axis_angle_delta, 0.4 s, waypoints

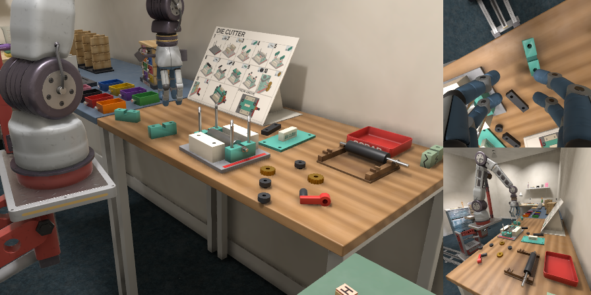R 647 164 947, 0 0 -100, 23 97 0, 46, tips 19 -31 147, 18 31 147, -18 31 146, -18 -31 146. Base. Camera 182 -938 1279, 46 80 -38, 87 -50 0

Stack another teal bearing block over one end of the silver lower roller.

position: -1.6 3.9 -2.9; rotation: 0.03 0.01 1.00 15.5; gripper: 4.6; thumb: 0.0 0.0 0.0; index: 0.0 0.0 0.0; middle: 0.0 0.0 0.0; ring: 0.0 0.0 0.0
